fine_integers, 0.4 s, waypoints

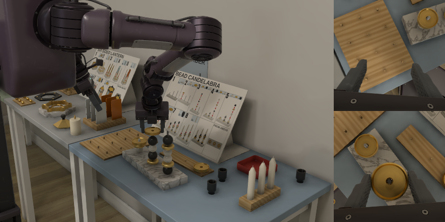R 455 -15 161, 28 36 -89, 78 -62 0, 57. L 393 247 197, 38 -23 -90, -51 -86 0, 70. Base. Camera -353 -1063 709, 60 72 -34, 77 -64 0
45477,-1531,16149,-25874,-12439,-6241,5696,39294,24713,19727,28396,-7739,6645,7011,0,0,0

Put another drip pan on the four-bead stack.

45477,-1531,14749,-25924,-12452,-6157,6996,39329,24614,19721,28406,-7750,6651,7011,7,-3,-4
